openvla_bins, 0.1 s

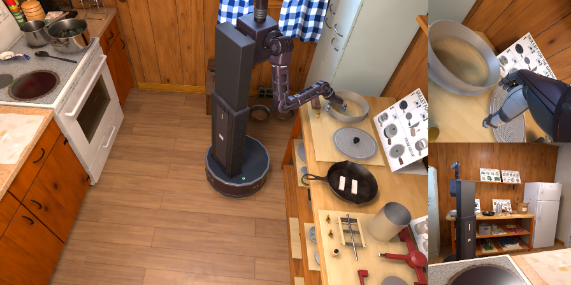R 731 -201 1761, 14 75 65, 99 -10 -10, 72, tips 12 -3 105, 18 81 105, 3 82 105, -10 82 103, -23 82 89. Base. Camera 1352, 0 -64 -77

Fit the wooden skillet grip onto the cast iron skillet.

121 115 139 134 129 130 227 128 128 128 128 128 128 128 128 128 128 128 128 128 128 128 128 128 128
